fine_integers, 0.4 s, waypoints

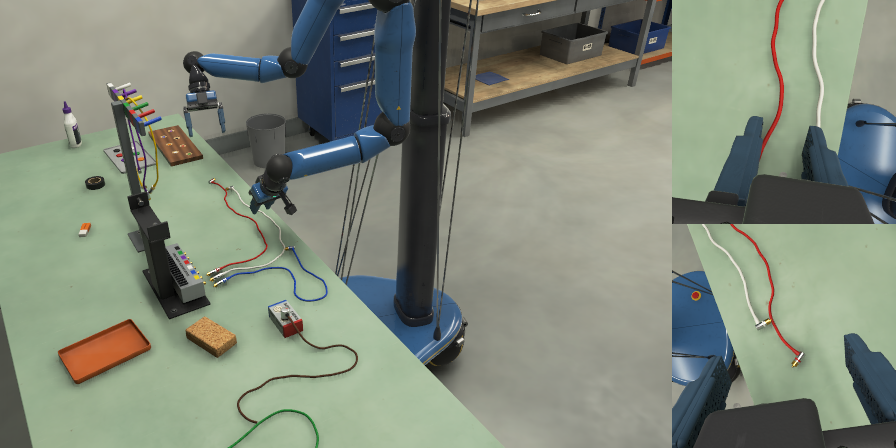R 534 -240 185, -2 57 -82, 100 4 0, 94. L 421 97 77, 22 -55 -81, -93 -37 0, 35. Base. Camera 588 1715 1056, -20 -81 -54, -97 25 -2
53409,-24045,18515,-18307,-19072,-5782,9383,42076,9663,7692,22244,-15161,7323,3458,0,0,0

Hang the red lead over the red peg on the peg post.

53434,-24057,18497,-18305,-19068,-5779,9383,44114,5539,1759,22170,-15248,7290,2458,-6,-7,-1
